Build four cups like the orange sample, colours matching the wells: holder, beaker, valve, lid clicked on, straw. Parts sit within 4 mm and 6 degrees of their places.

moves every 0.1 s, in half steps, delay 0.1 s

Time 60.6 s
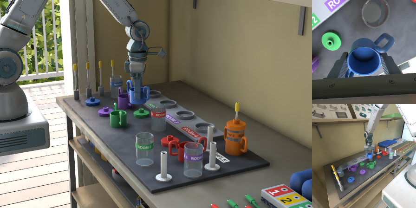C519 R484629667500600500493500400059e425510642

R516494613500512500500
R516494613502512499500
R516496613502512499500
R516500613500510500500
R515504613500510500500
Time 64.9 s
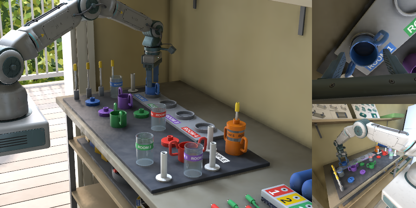C519 R495639739500600500468500405073e435552681

R470446468500498500506
R445470442500494500500
R425492422500492500500
R419506415500494500500
R427514419498494501500
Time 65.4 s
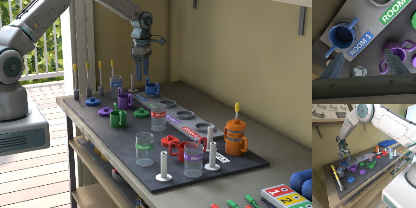C519 R481632724501600501472501404079e425529672

R437518430498494501500
R451516447
R467510465
R483506480499498503500
R493504492
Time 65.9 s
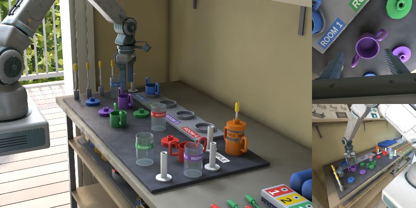C519 R469635713501600500474500403079e419521667

hold
R500500500500500500500
hold
R499504498
R499514498
R497532497
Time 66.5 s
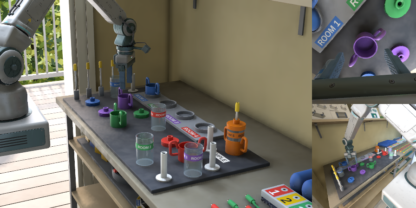C519 R469637712500600500475500403079e419521667

R497550497
R495560497
R497558499
R498548501
R500532500
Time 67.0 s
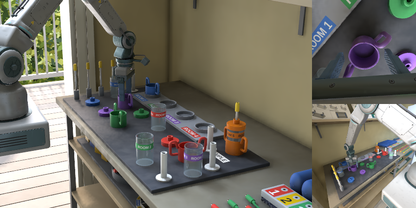C519 R468650712500600500475500403079e423527671

R500518500500500500476
hold
R500502500
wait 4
R502488499
R505474496
